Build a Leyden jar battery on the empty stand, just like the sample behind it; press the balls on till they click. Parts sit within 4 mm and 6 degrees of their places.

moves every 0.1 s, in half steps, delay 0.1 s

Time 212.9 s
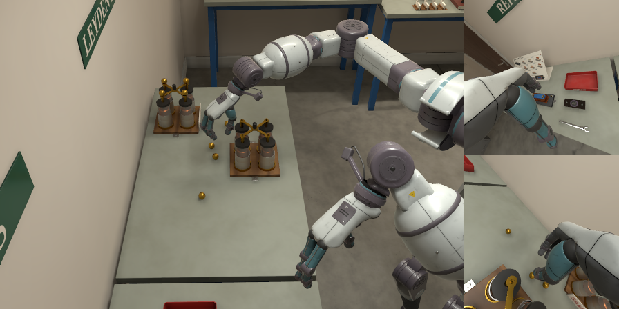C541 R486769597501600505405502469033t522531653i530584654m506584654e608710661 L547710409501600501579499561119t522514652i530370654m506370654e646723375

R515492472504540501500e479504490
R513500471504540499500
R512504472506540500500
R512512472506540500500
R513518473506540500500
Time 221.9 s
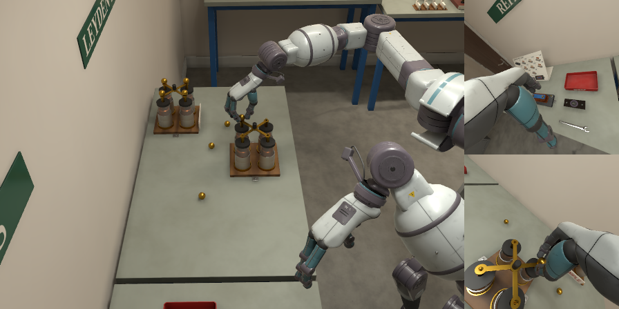C541 R506764615500600500403500477016t522539653i530576654m506576654e635709669 L547710409501600501579499561119t522514652i530370654m506370654e646723375

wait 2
R500502500t501510497i500494498
Rt500503499i500498499m500499499
Rt500499500i500501500m500501500
hold
Rt500499500i500501500m500501500
Ri500501500m500501500
Rt500497500i500503500m500503500
Rt500496500i500505500m500505500
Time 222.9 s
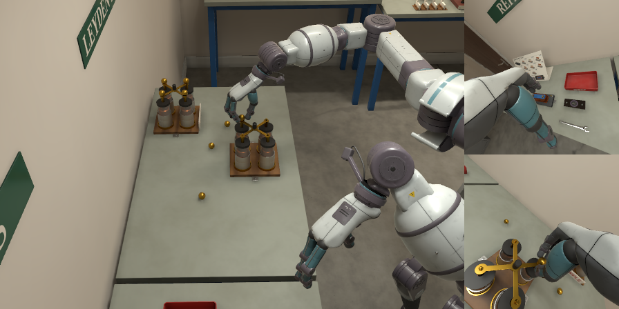C541 R506764615500600500403500477021t522537653i530578654m506578654e635709669 L547710409501600501579499561119t522514652i530370654m506370654e646723375

Ri500504500m500504500
Ri500502500
R500498500
R500490500
R500480500t500502500m500498500
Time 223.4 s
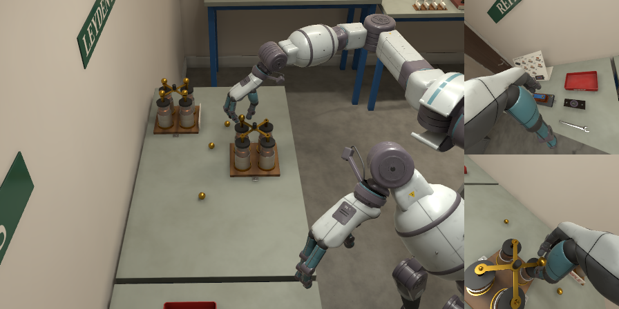C541 R506764615500600500403500477029t522533653i530582654m506582654e635709669 L547710409501600501579499561119t522514652i530370654m506370654e646723375

R499474499t500505500i500496500m500495500e497502500
R497474500t500505500e497504500
R497482500t500505500i500496500m500495500e497504500
R499492501t500504500i500496500m500495500
Rt500504500i500496500m500495500
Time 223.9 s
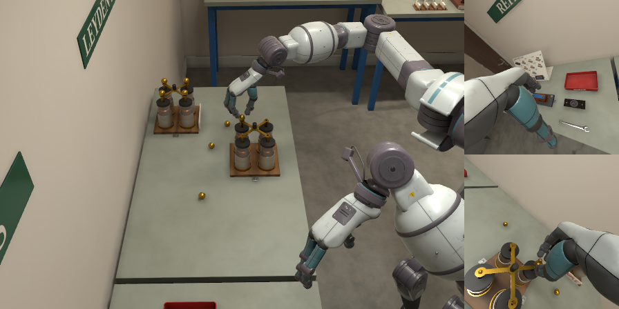C541 R505758615500600500403500477018t522539653i530578654m506577654e634709669 L547711409501600501579499561119t522514652i530370654m506370654e646723375

Rt500504500i500496500m500495500
R500502500t500504500i500496500m500495500
Rt500504500i500496500m500495500
R500506500t499504500i500496500m500495500
R500510500t499504500i500495500m500495500
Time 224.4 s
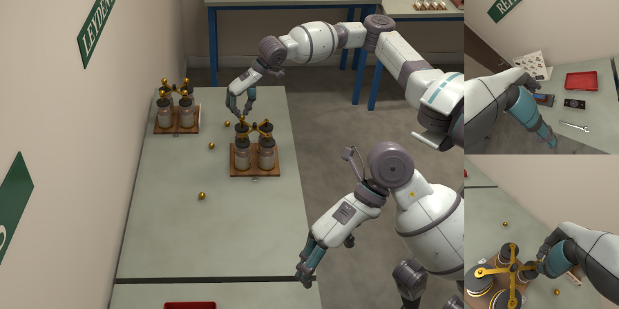C541 R505758615500600500403500477005t522545653i530571654m506569655e634709669 L547710409501600501579499561119t522514652i530370654m506370654e646723375

R500514500t500504500i500495500
R500516500t500501500i500495500
R501522499t501506498i500497499m500498499
R500526500
R500526500
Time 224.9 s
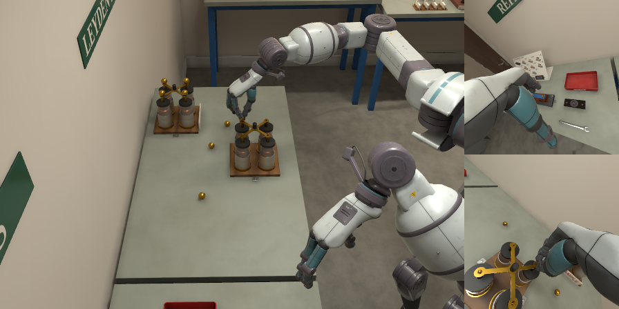C541 R505760615499600500403499477000t522547653i530565654m506565654e634709669 L547710409501600501579499561119t522514652i530370654m506370654e646723375

hold
hold
R500500503m500498500
R499480504t500500499i500505500m500503501e500500500
R494470517500502500500t500490500i500513501m500510500e500504500
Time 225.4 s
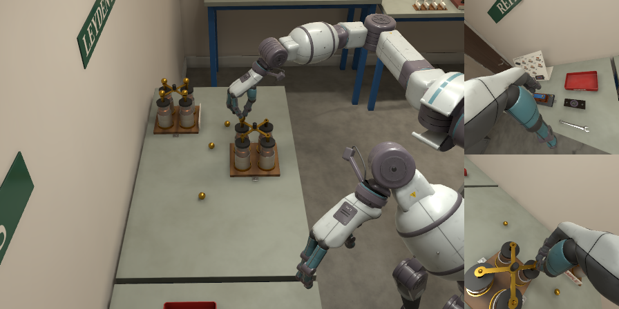C541 R506759615500600500403500477000t522549653i530566654m505565654e634708669 L547711409501600501579499561119t522514652i530370654m506370654e646723375

R488474534500504500500t499482501i500515501m500519501
R483504558500506500500i500514501m500516500
R477538577500508500500e500506500
R473564587500510500500e500512500
R471574589500510500500e497512500
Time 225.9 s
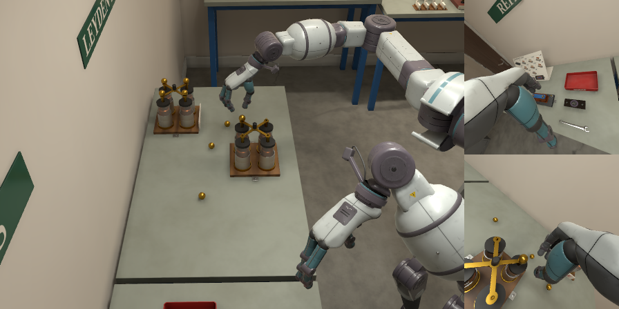C541 R502760628500600500402500481032t521532653i530584655m505584654e635709669 L547710409501600501579499561119t522514652i530370654m506370654e646723375

R473578584501510501500e497512500
R474578580501510501500e490512498
R476582579501510501500e483514497
R476584576501508501500e486516497
R479582567501508501500e479514495
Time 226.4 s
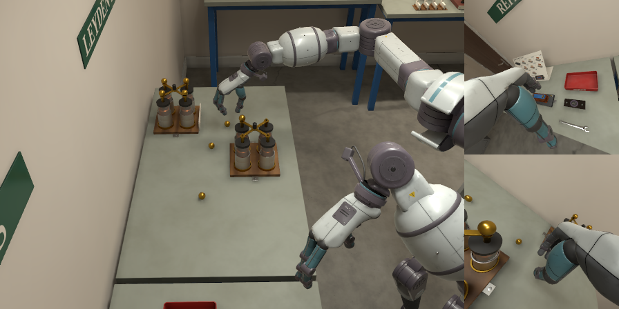C541 R495781649500600500401500490033t521532653i530584655m505585654e632713668 L547710409501600501579499561119t522514652i530370654m506370654e646723375

R482574556501506501500e479514495
R488558539501504501500e482514495
R493536521
R500520508501502501500
hold
